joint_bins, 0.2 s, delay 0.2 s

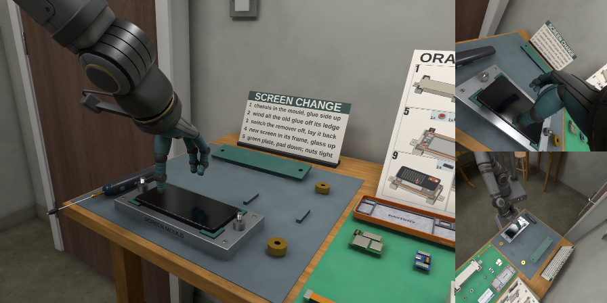R joints 75 14 59 131 45 18 -82, 439 -41 73, 1 3 -100, 93 37 2, 67, tips 12 -1 104, 18 79 105, 3 79 105. Torso joints 515. Base. Camera 240 -469 286, 52 78 -34, 83 -55 2

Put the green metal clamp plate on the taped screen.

94 137 109 112 113 118 150 214 128 128 128 128 128 128 128 128 128 128 128 128 128
